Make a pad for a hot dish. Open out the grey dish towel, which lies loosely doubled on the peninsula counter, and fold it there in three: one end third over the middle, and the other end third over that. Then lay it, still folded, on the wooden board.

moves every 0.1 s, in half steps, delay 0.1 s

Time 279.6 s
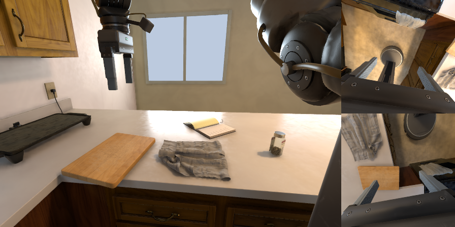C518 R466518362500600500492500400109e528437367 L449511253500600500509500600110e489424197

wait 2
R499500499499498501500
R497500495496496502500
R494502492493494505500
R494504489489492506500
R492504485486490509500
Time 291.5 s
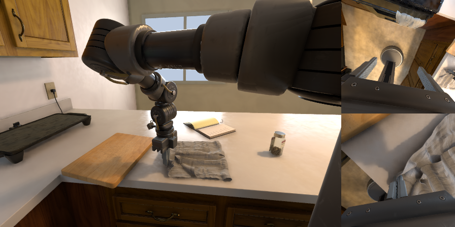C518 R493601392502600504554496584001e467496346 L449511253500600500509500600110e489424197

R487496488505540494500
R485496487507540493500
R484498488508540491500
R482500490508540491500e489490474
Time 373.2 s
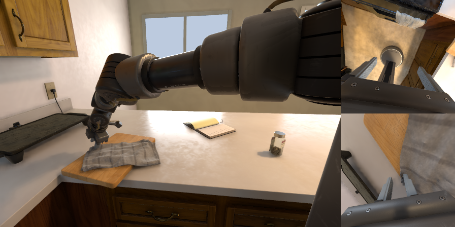C518 R407594424456581539560558445029e469511349 L448511253500600500509500600110e489424197

R529472491510468480509
R541488491506468476500
R548496489504468471508
R555500487503470470500
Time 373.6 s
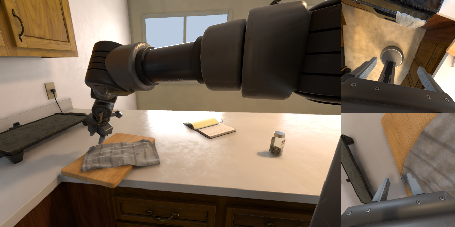C518 R412588422458583536577554465046e467506345 L449511253500600500509500600110e489424197

R554500484503470473509
R556498483503470473500
R554498484501468474509
R556500486499466475500
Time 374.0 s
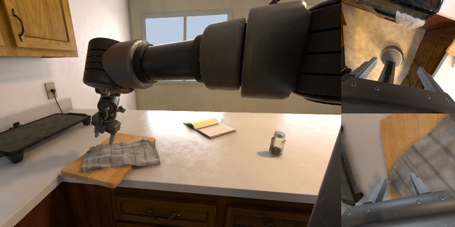C518 R422588419467590530591539484063e466505344 L449511253500600500509500600110e489424197

R555502487497466476509
R555500487496466478500
R553498486496466478508
R556498486496466478500
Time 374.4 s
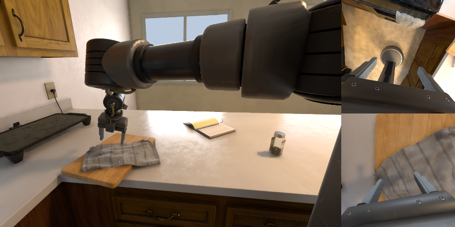C518 R432588416476595522597523505081e466504344 L449511253500600500509500600110e489424197

R552498484497468479500
R535498491498478487500
hold
hold
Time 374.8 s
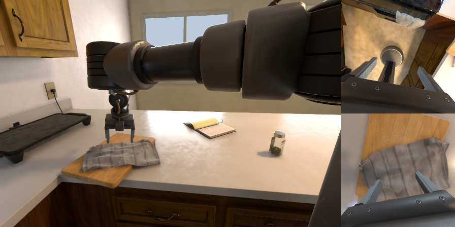C518 R442588413485597517596511525089e466505345 L449511253500600500509500600110e489424197

hold
hold
R492528490507502493500
R485554484515502486500
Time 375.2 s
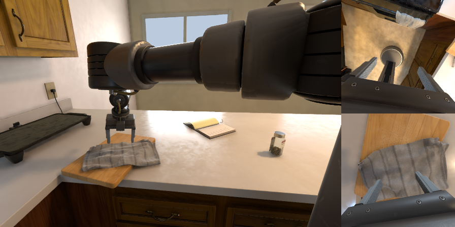C518 R442588413485598516596511525089e466505345 L449511253500600500509500600110e489424197

R482566481516500485500
R484556488514500491500
R493544493
R497534497503498500500
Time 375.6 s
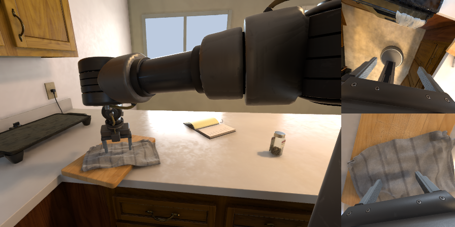C518 R439598411493597524597501525089e464513339 L448511253500600500509500600110e489424197

R499520501504486501500
R495508503507474504500
R490506505510466504500
R489506506510462504500
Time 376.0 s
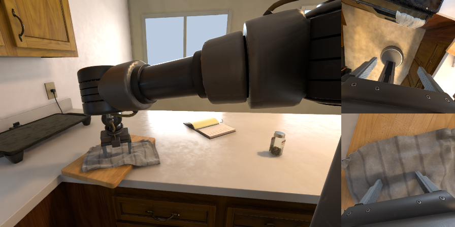C518 R439602411490596527595500533089e464517337 L449511253500600500509500600110e489424197

R488506505507460504500
R489506506507460504500
R490506505506460505500
R490506505506462505500
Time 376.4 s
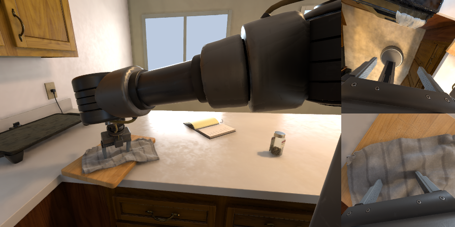C518 R436602412481594529584500555089e463520335 L449511253500600500509500600110e489424197

R490506505504460504500
R489506503503460503500
R489506503503460503500
R490506505503460503500
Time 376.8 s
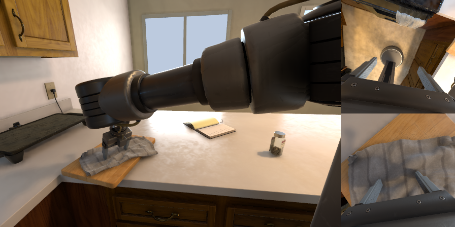C518 R435602413471592526567500574089e465522336 L449511252500600500509500600110e489424197

R490506505501460501500
R490506505500460500500
R490508505500460500500
R492508506500462500500
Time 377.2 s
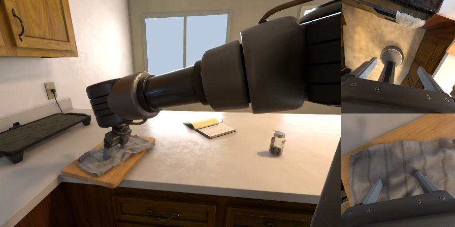C518 R432602413464591519546500589089e468524342 L449511253500600500509500600110e489424197

R496508504500474500500
hold
hold
hold
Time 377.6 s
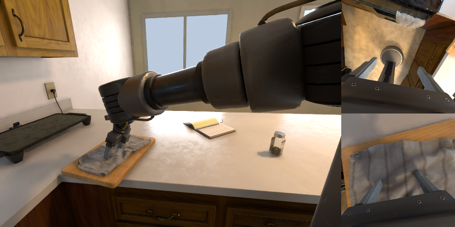C518 R431602414460591512530500595089e471524347 L449511253500600500509500600110e489424197

R499480501
R500454500
R504432496
R513426482
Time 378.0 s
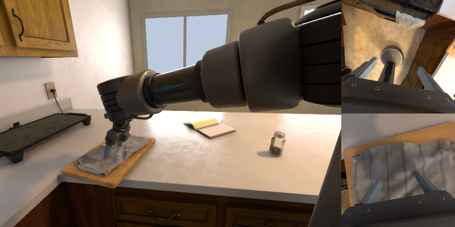C518 R431598414461591512530500595089e470522347 L448511253500600500509500600110e489424197

R526424465e470450462
R538424448e465434452
R548426435e463418443
R552426431e469404445
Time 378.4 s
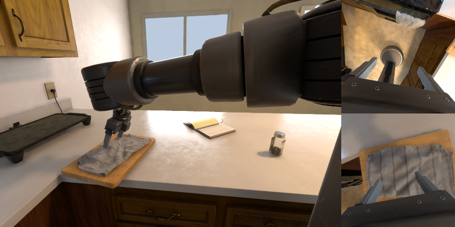C518 R436584409460591513530500595089e465512341 L449511253500600500509500600110e489424197

R554428428e477392447 Le501500499
R552432431e488388457
R537454453e496422472
R517480478e499462486
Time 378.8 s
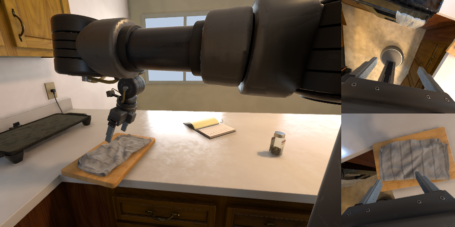C518 R445570396460591513530499595089e460493330 L448511253500600500509500600110e489424197

hold
hold
hold
hold
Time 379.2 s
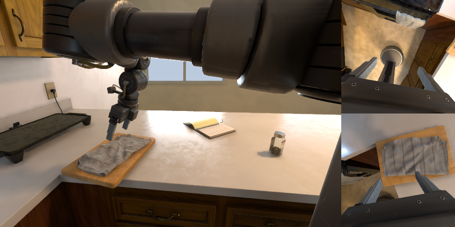C518 R447568393461591512530500596089e460488329 L449511253500600500509500600110e489424197

R503496497
hold
R503498500
hold
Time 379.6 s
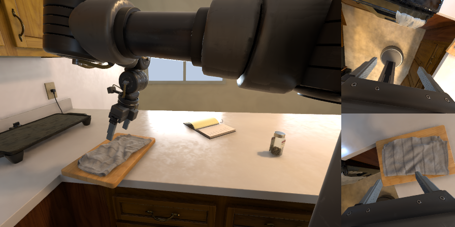C518 R447567392461591512529500596089e460488329 L449511253500600500509500600110e489424197

hold
hold
hold
hold
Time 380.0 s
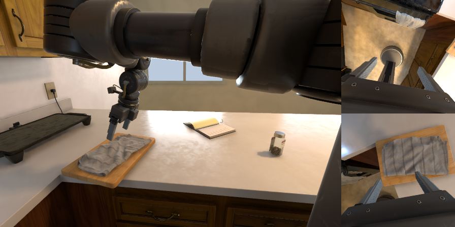C518 R447568393461591512529500596089e460488329 L448511253500600500509500600110e489424197

hold
hold
hold
hold
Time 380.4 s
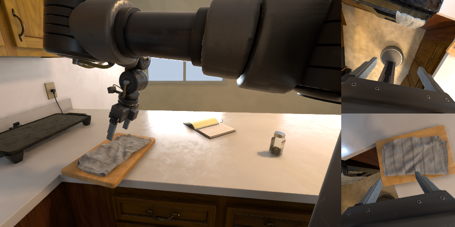C518 R447567393461591512529500596089e460488329 L449511253500600500509500600110e489424197

hold
hold
hold
hold
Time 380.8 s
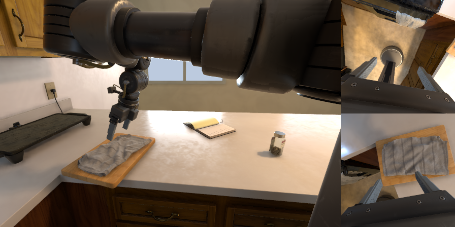C518 R447568393461591512529500596089e460488329 L449511253500600500509500600110e489424197

done
